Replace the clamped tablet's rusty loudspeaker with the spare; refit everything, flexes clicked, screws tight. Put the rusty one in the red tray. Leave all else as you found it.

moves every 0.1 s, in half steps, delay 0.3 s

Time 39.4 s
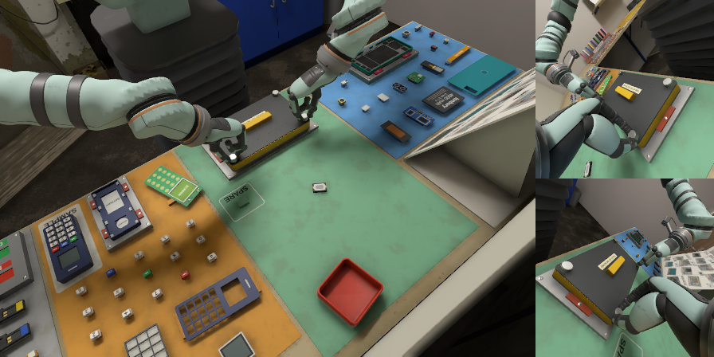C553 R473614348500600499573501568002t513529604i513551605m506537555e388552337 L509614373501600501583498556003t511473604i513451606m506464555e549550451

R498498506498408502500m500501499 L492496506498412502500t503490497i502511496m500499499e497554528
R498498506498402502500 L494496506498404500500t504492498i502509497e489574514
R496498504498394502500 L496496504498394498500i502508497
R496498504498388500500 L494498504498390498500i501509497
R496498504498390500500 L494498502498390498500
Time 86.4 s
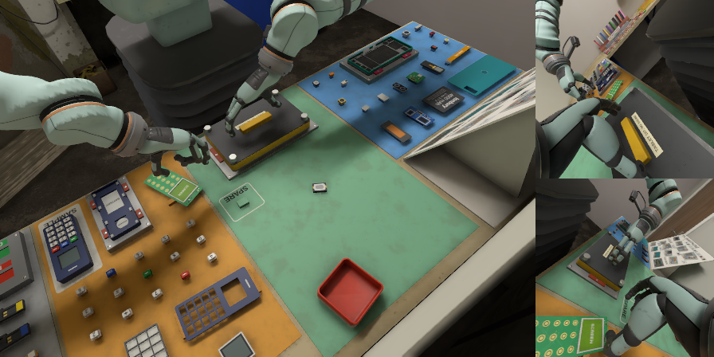C553 R454608337500600500594501534034t513508594i513572596m505537563e369529324 L484614371499600500581500558081t512520598i518403600m504403601e560561429

Rt500505500i500498500 Lt501500500i500503502
Rt500504499i501496498m500500498 Lt500506497i500500501m500501501
Rt500499500i501496500m501500500 Lt500498501i500504503m500504503
Rt500499500m500500501 Li500505502m500504502
Rt500501500i500497501m500500501 Lt500497501i500507502m500505501
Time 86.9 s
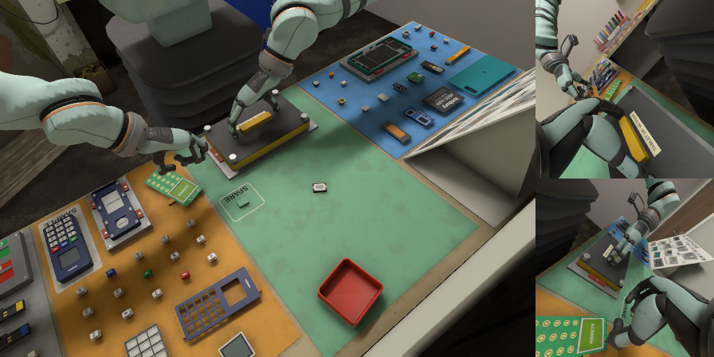C553 R454608337500600500594501534017t514520591i514562591m505537562e369529324 L484615371499600500581500558081t513517600i518408603m504407603e560561429

Rt500503500i499500500 Lt500497501i500505501m500505500
Rt501506498i501494498m500500498 Lt500495502i500503500m500506500
Rt500501500i500499500m500500499 Lt500496502i500498499m500506500
Rt500502499i500496499 Lt500496502i500495499m500506501
Rt500499501i499502501m500500501 Lt500497501m500506500
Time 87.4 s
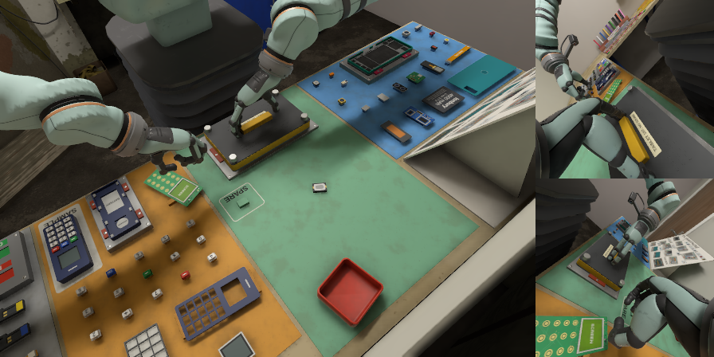C553 R454608337500600500594501534012t514522590i514557591m505537562e369529324 L484615371499600500581501558081t513513602i517418606m504414605e560561429

Lt500497501m500505500
Ri500502501 Lt500497501m499500500
Lt500493501m500499500
Lt500493500
Lt500494500
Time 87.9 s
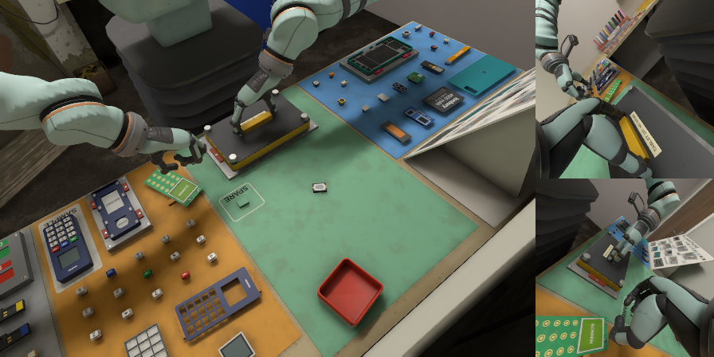C553 R454608337500600500594501534011t514523590i514556591m505537562e369529324 L484615371499600500581500558078t513509604i517415606m504420605e560561429

Lt500494501i500503501m500504500
Lt500484502i500510502m500509500
Lt501473502i500517503m500512500
Lt501473501m500512500
Lt501472499i500515501m500513499
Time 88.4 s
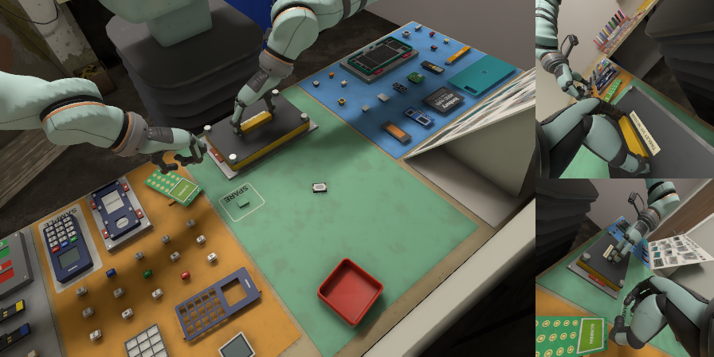C553 R454608337500600500594501534011t514522591i515556592m505537562e369529324 L484615371499600500581501558071t513502605i517417606m504419605e560561429

L498496502t501472499
L498494502
hold
L500492502
L500492504
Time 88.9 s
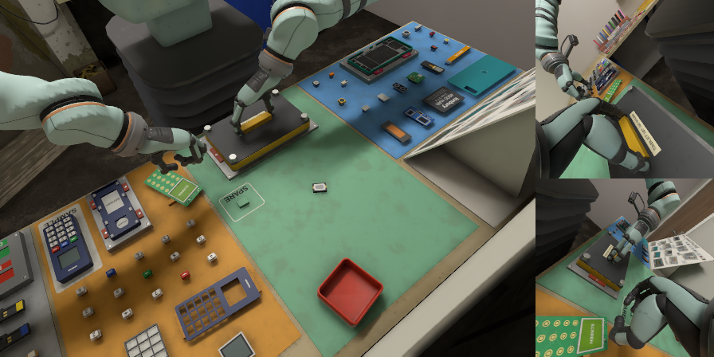C553 R454608337500600500594501534011t514522591i515556592m505537562e369529324 L484614371499600500581500558069t513501605i518420606m504420605e560561429

L500492504
L500492502
L498492502
L498492502
L500490502
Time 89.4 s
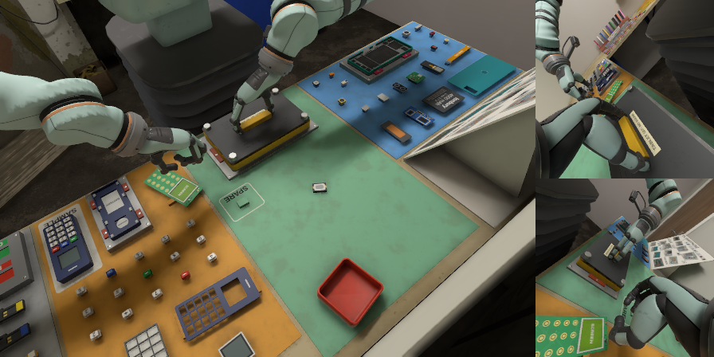C553 R454608337500600500594501534011t514522591i515556592m505537562e369529324 L484613372499600500581500558069t513501605i518420606m504420605e560561429

L500488502
L500488502
L500488502
L500486502
L500486504
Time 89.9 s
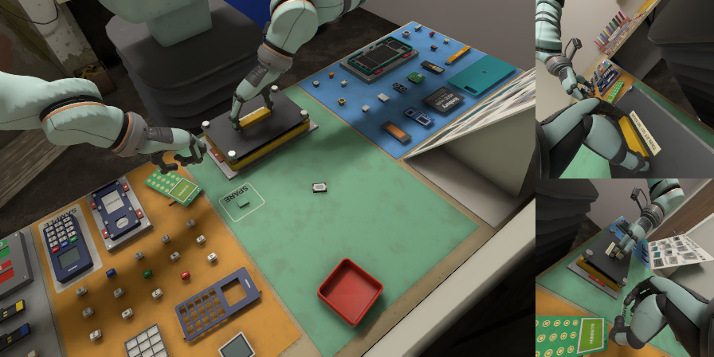C553 R454608337500600500594501534011t514522591i515556592m505537562e369529324 L483611371499600500581501558069t513501605i518420606m504420605e561559428

L500490504
hold
hold
L516498489500490500500
L533498477500476500500
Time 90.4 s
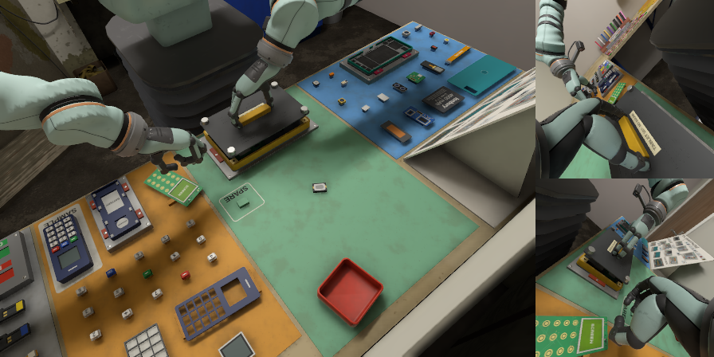C553 R454608337500600500594501534011t514522591i515556592m505537562e369529324 L484609372499600500581500558069t513501605i518420606m504420605e561558428

L549496466500464498500
L560496458498458498500
L564496453498456498500
L564498453498456498500
L564496453498454498500
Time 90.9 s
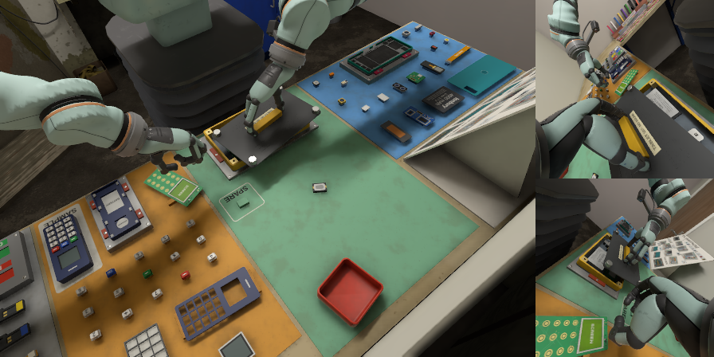C553 R454608337500600500594501534011t514522591i515556592m505537562e369529324 L492609365500600500568500573069t513501605i518420606m504420605e562557430

L562496454500454498500
L564496453500454498500
L564496453498454498500
L564496453498454498500
L564496451498454498500
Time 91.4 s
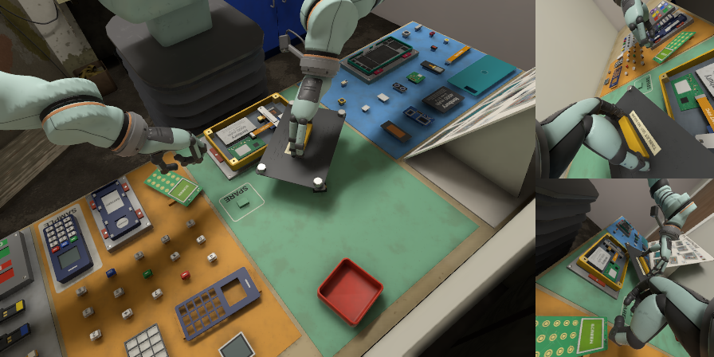C553 R454608337500600500594501534011t514522591i515556592m505537562e369529324 L509609351501600500531499595069t513501605i518420606m504420605e563557431

L562496452500454498500
L562496454500454498500
L562496454500454498500
L562498454500454498500
L562498454498456498500
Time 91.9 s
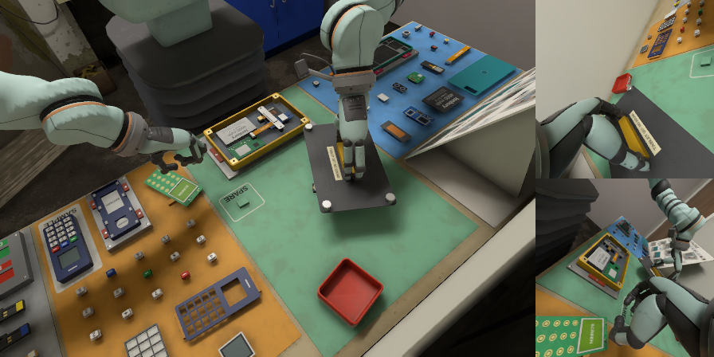C553 R454608336500600500594501534011t514522591i515556592m505537562e369529324 L529609336501600501483499599069t513501605i518420606m504420605e559558425

L558504458498458498500
L543522468500466498500
L529538479500478498500
L514540489
L504534498498498498500
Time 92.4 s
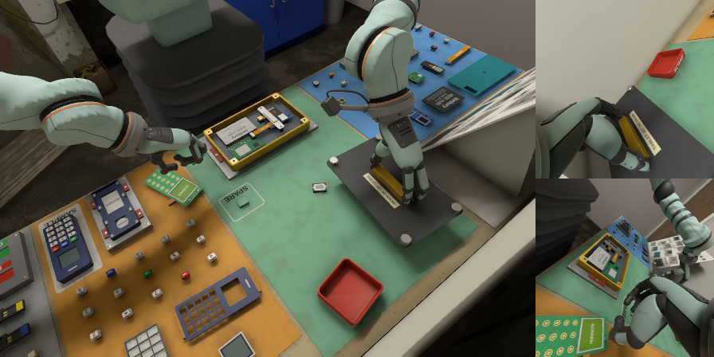C553 R454608336500600500594501534011t514522591i515556592m505537562e369529324 L544612324501600502446499584069t513501605i518420606m504420605e552559415

L500524502
L498516504t500479501i499510502m500510500
L498508504t500493501i500503501m500503500
Lt500501500i501500500m500499500
Lt500501500i500499500m500499500
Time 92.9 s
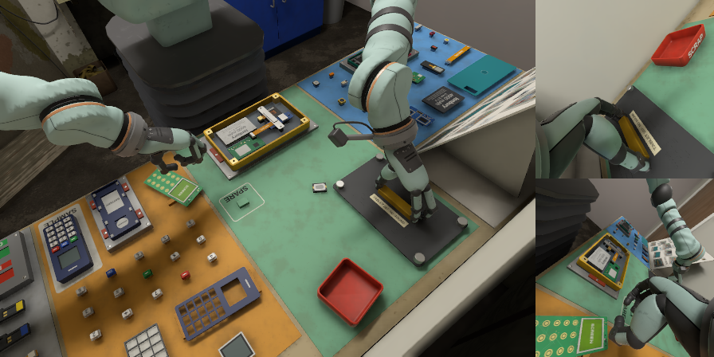C553 R454608337500600500594501534011t514522591i515556592m505537562e369529324 L546621322502600502443500582069t513501605i517419606m504420605e548563413

Lt500501500i500499500m500498500
Lt500501500i500498500m500498500
Lt500505499i500495498m500492500
Lt500510497i500489495m500487498
Lt500508497i500486493m500486497
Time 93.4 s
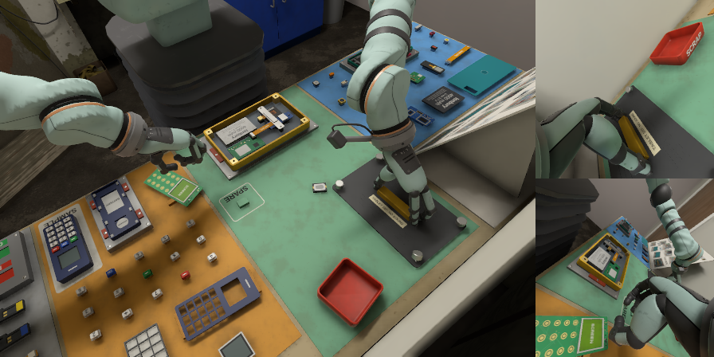C553 R454608336500600500594501534011t514522591i515556592m505537562e369529324 L546621322502600501443500582075t513504605i518416606m504418605e548563413

Li500488494m500489497
Li500496498m500498500
Li500501500m500503501
hold
Lm500503500
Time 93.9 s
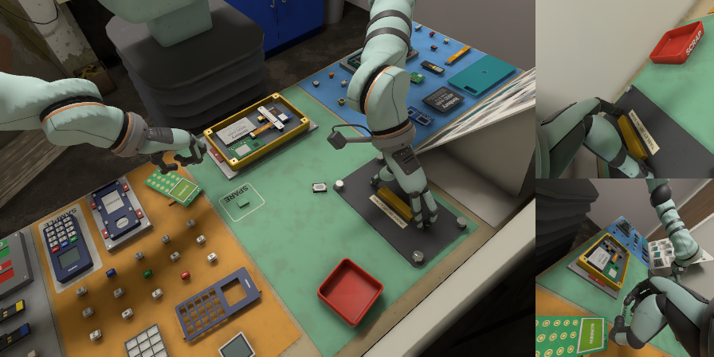C553 R454608336500600500594501534011t514522591i515556592m505537562e369529324 L546622322502600502443500582081t513513602i517406602m503402602e548564413

hold
hold
R511500516500498500500 L500476504
R525502531500496500500 L498454506500502500500
R540504546500492500500 L493444526500514500500e531472523
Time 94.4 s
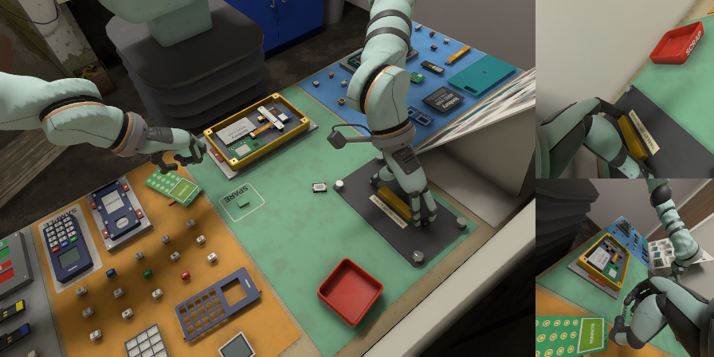C553 R454608336500600500594501534011t514522591i515556592m505537562e369529324 L546622322502600502443500582081t513513602i517411604m503407603e548564413

R550508560500490500500 L486444553500528500500e550472548
R557508570500488500500 L477462579500542502500e557482574
R561510574500488500500 L472484597500554502500e556490590
R563508574500488498500 L468492603500560502500
R561508572500488498500 L466496605502560502500
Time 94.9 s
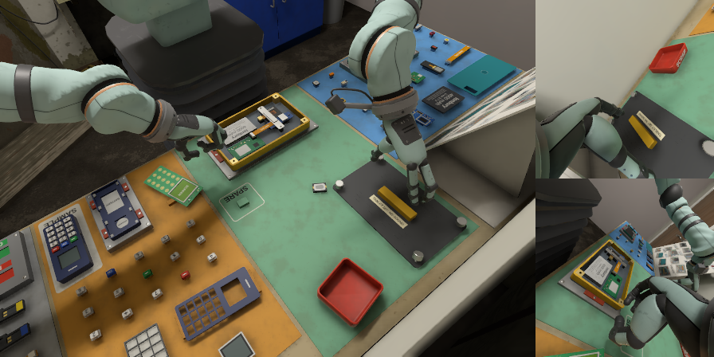C553 R465610349499600500591501542011t514522591i515556592m505537562e382535319 L543610332502600501460500592081t513514602i517411604m503407603e559558424

R559510572500488498500 L466494605502560502500
R559510572500488500500 L466494603502558504500
R555510566500488500500 L466496603502558504500
R548508560500488498500 L468496603500560502500
R536504545500492498500 L468494599500558502500
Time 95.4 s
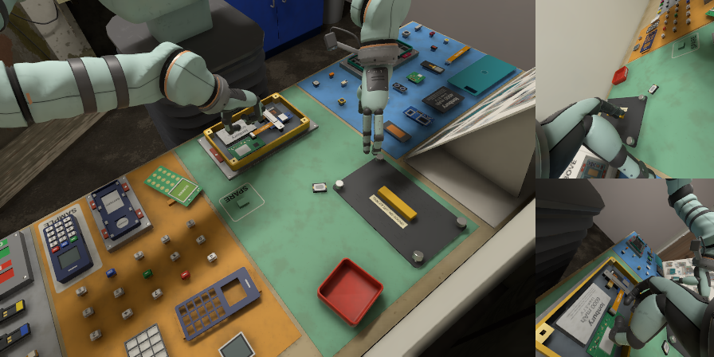C553 R483614368499600500585501552011t514522591i515556592m505537562e406546318 L535608360502600500514500599081t513514602i517411604m503407603e569553449

R523502529500496498500 L468494591502552504500
R509500514500498498500 L475496569502540502500
R500498504 L482496547502528502500
L489496522502514502500
hold
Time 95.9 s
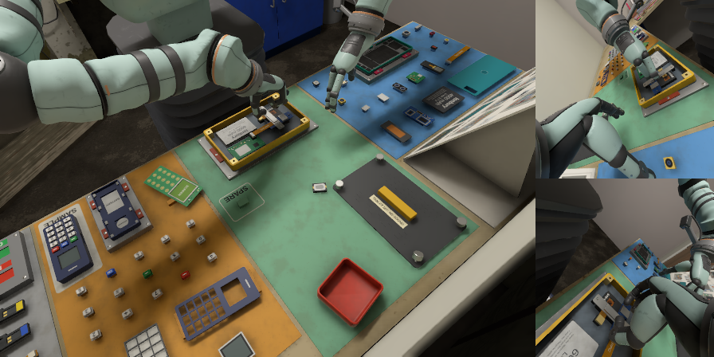C553 R492616379500600500582500558011t514522591i515556592m505537562e418550321 L528608384501600499557501582081t513514602i517411604m503407603e572545465

hold
L498498502
L498498502
hold
R496498500
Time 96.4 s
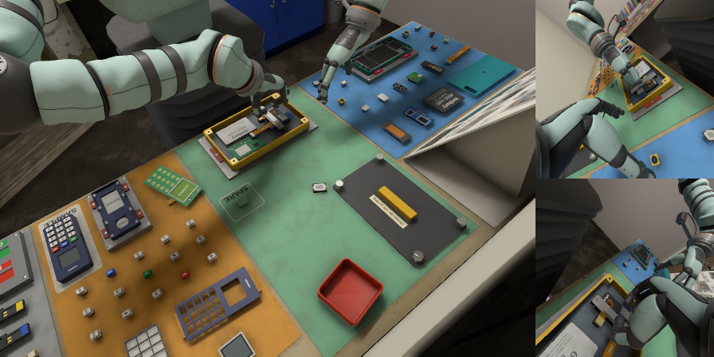C553 R492616379500600500582500558011t514522591i515556592m505537562e419551321 L527608388500600500564500577081t513514602i517410604m503407603e572543469

R496498498 L496496498
hold
hold
L498498500
hold
Lm500501500
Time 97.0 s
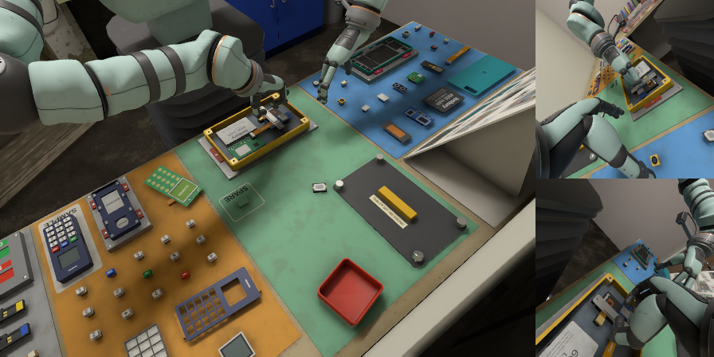C553 R492616378500600500582500558011t514522591i515556592m505537562e419551321 L527608388500600500564500577081t513514602i517410604m503407603e572543468

Li499499499m500514501
Lt500499501i497500500m500540491
Lt500497502i496501500m501551471
Lm502539463
Lm502519471
hold
Lm500502494
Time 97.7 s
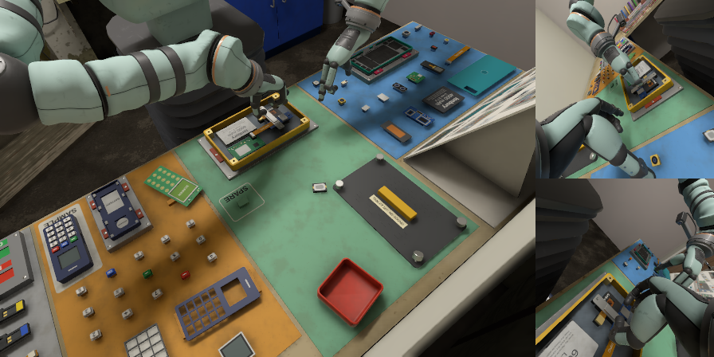C553 R492616378500600500582500558011t514522591i515556592m505537562e419551321 L527608388500600500564500577068t513512603i514411604m504453586e572543468

Lm500500496
hold
hold
hold
hold
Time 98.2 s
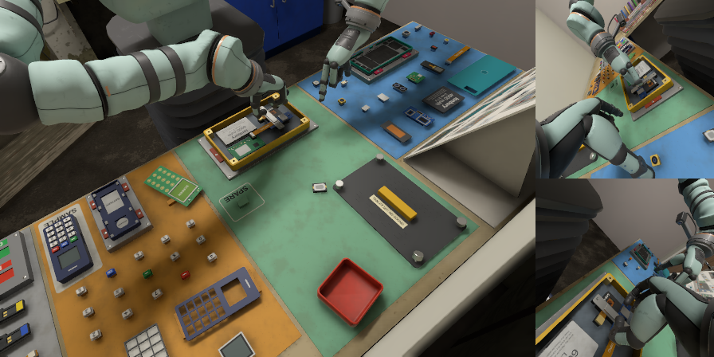C553 R492616378500600500582500558011t514522591i515556592m505537562e419551321 L527608388500600500564500577061t513511603i513411604m505463563e572543468

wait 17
R496504500
R496512500
R498516502
R498514502
R498510500
R498506500
R498502502
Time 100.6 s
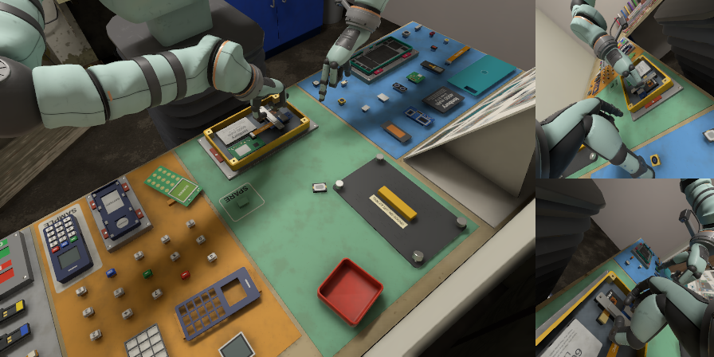C553 R492619379500600500582500558011t514522591i515556592m505537562e418553322 L527608388500600500564500577061t513511603i513411604m505463563e572543468

R498500502
hold
Rt500503500i500497500
Rt500505500i500495500
Ri500495500
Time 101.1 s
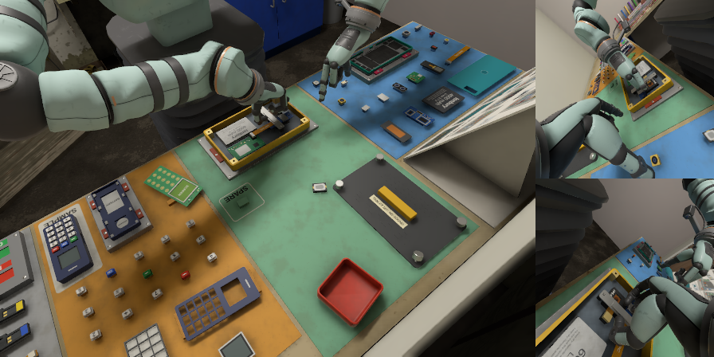C553 R492620379500600500582500558011t514522591i515556592m505537562e418554322 L527608388500600500564500577061t513511603i513411604m505463563e572543468

Ri500495500
Rt500497500i501495500
Ri501495500
Rt500499499i500499499
Rt500503499i500498498m500500499
